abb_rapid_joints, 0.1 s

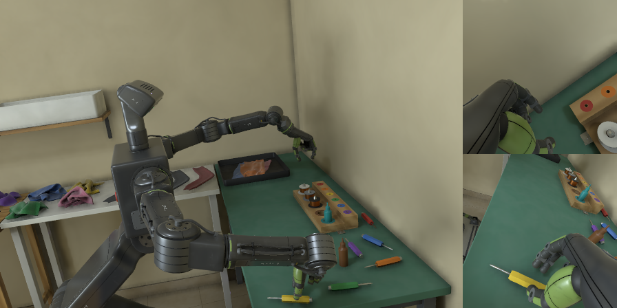R joints 92 88 -103 81 135 -80 -73, 348 -462 36, -21 16 -96, 47 88 4, 26, tips 16 28 124, 23 68 125, 6 68 125, -10 40 65, -22 39 59. L joints 91 33 -79 68 -110 64 -152, 675 189 148, 3 -4 -100, -99 16 -4, 25, tips 15 -19 124, 15 -75 125, 6 -43 74, -10 -40 66, -21 -39 60. Torso joints 282. Base. Camera 55 -1254 663, 20 94 -29, 96 -24 -12
T_ROB_R: MoveAbsJ [91.5,88.1,-103.4,81.3,134.6,-79.6,-73.0], vmax, fine, tool0;
T_ROB_R: g_MoveTo 25.9;
T_ROB_R: Set_thumb [15.5,27.5,123.6];
T_ROB_R: Set_index [23.2,68.5,125.3];
T_ROB_R: Set_middle [6.2,68.4,124.9];
T_ROB_R: Set_ring [-10.0,40.0,65.4];
T_ROB_R: Set_little [-21.7,38.9,59.0];
T_ROB_L: MoveAbsJ [90.6,33.0,-79.0,67.6,-109.7,64.3,-152.0], vmax, fine, tool0;
T_ROB_L: g_MoveTo 25.0;
T_ROB_L: Set_thumb [15.0,-18.9,124.3];
T_ROB_L: Set_index [15.3,-74.6,124.9];
T_ROB_L: Set_middle [6.5,-43.3,74.3];
T_ROB_L: Set_ring [-9.7,-40.0,65.9];
T_ROB_L: Set_little [-21.4,-38.8,59.7];
Set_torso [282.0];
Set_base [0.0,0.0,0.0];

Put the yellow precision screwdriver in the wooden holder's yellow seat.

T_ROB_R: MoveAbsJ [90.9,87.9,-103.7,80.9,134.9,-79.0,-73.9], vmax, fine, tool0;
T_ROB_R: g_MoveTo 29.7;
T_ROB_R: Set_thumb [14.9,23.9,124.1];
T_ROB_R: Set_index [23.5,69.7,125.6];
T_ROB_R: Set_middle [6.6,69.2,125.2];
T_ROB_R: Set_ring [-10.0,40.5,66.2];
T_ROB_R: Set_little [-21.3,39.0,59.2];
T_ROB_L: g_MoveTo 24.9;
T_ROB_L: Set_thumb [15.1,-18.7,123.7];
T_ROB_L: Set_index [15.5,-75.2,125.0];
T_ROB_L: Set_middle [6.5,-43.3,74.4];
T_ROB_L: Set_ring [-9.8,-39.9,65.9];
T_ROB_L: Set_little [-21.3,-39.2,59.9];
Set_base [0.1,0.2,0.0];
